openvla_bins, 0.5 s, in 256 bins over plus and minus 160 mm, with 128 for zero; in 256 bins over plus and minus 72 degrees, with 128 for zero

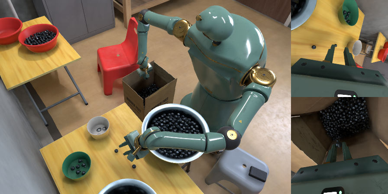R 6 -157 1707, 12 47 88, -86 49 -14, 19. L -97 237 993, -62 37 70, -50 -87 2, 30. Camera 1580, 2 -64 -77

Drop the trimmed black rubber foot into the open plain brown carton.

130 173 193 133 125 125 30 128 128 128 128 128 128 69
